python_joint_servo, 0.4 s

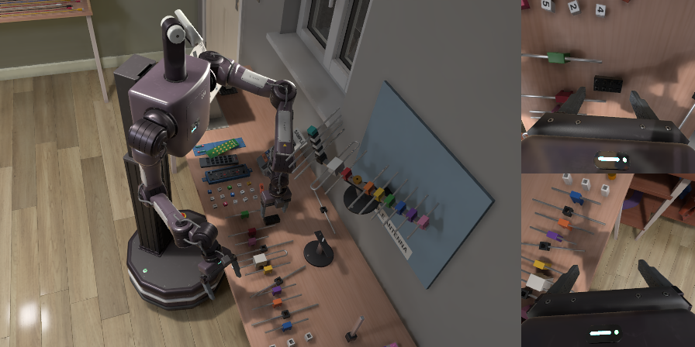R joints -7 -6 36 120 -41 -80 29, 436 -400 108, 45 -19 -88, -39 -92 0, 110. L joints 84 8 -108 78 -70 -3 113, 469 -2 66, 0 0 -100, 75 66 0, 82. Torso joints 748. Base. Camera 706 -1079 1448, -19 66 -73, 93 37 9
right.servo_j([-0.127, -0.098, 0.626, 2.096, -0.714, -1.399, 0.502])
right.gripper.move(0.110)
left.servo_j([1.458, 0.138, -1.887, 1.369, -1.225, -0.045, 1.968])
left.gripper.move(0.082)
torso.move(0.748)
base.move(0.000, 0.000, 0.000)

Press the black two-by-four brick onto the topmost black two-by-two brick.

left.servo_j([1.441, 0.134, -1.897, 1.354, -1.209, -0.055, 1.954])
